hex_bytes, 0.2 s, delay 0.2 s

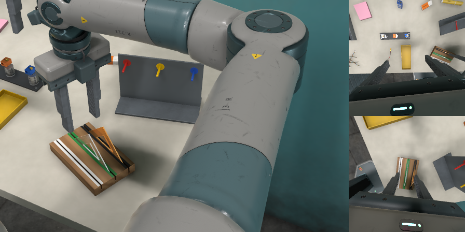R -161 679 701, -1 100 2, 74 -1 68, 51. L -355 551 844, 0 100 0, 95 0 -31, 128. Camera 789, 2 69 72, 100 -3 0

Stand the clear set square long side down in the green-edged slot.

8078067A8800800800872800800800800800800000
